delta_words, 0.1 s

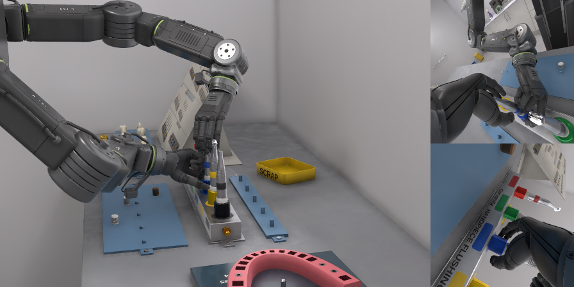R -29 459 1454, 87 42 -27, 29 0 96, 37, tips 13 16 104, 20 65 105, 5 65 105, -9 34 55, -18 33 50. L -27 377 1455, 0 100 0, 46 0 89, 35, tips 13 -15 104, 18 -63 105, 3 -63 105, -10 -64 103, -23 -65 92. Base. Camera 514, -1 25 97, 100 3 0

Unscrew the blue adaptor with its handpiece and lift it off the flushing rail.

R right 2 down 1 near 1 cw 1 open 3t500497500i500501500m500501500r500500501l500500500 L down 5 cw 1 close 6t500495499i500503500m500502500r500504500l500501500
